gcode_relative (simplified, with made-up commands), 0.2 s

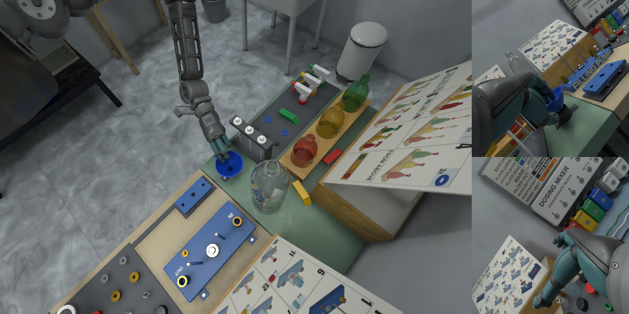R 529 -233 214, 65 76 0, 76 -65 0, 96, tips 15 -20 118, 21 114 119, 4 114 121, -13 115 117. L 412 354 62, 56 -12 -82, -75 34 -56, 30, tips 15 -24 124, 24 -69 125, 6 -70 125, -10 -41 66. Base. Camera 699 201 710, -35 24 -91, 72 68 -9

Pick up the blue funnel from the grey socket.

T2 G91 G1 X0.4 Y-0.3 Z-0.8 A0.0 B0.0 C0.0 S29.7
